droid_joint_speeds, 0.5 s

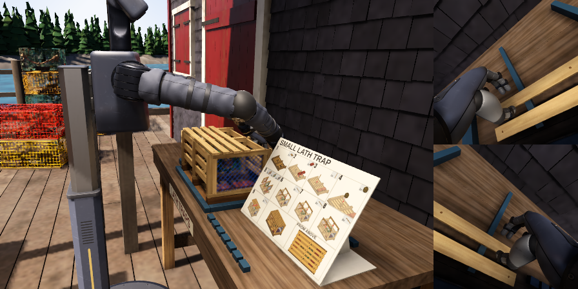R joints 79 21 -111 64 57 -43 64, 683 -130 57, -5 0 -100, 100 3 -5, 33, tips 15 23 124, 23 71 125, 6 71 125, -10 40 66, -21 39 60. L joints 79 24 -110 67 54 -45 68, 676 144 57, -5 0 -100, -100 -3 5, 33, tips 15 -23 124, 24 -71 125, 6 -71 125, -10 -40 66, -21 -39 60. Torso joints 820. Base. Camera -2 -1225 545, 31 91 -27, 95 -32 2

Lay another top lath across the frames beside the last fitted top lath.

[-0.09, -0.04, 0.00, -0.10, -0.05, 0.06, 0.00, 0.65, 0.000, 0.000, 0.000, 0.000, 0.000, 0.000, 0.000, 0.000, 0.000, 0.000, 0.000, 0.000, 0.000, 0.000, 0.000, -0.08, -0.04, 0.00, -0.09, -0.05, 0.06, 0.01, 0.66, 0.000, 0.000, 0.000, 0.000, 0.000, 0.000, 0.000, 0.000, 0.000, 0.000, 0.000, 0.000, 0.000, 0.000, 0.000, 0.000, 0.000, 0.000, 0.000]
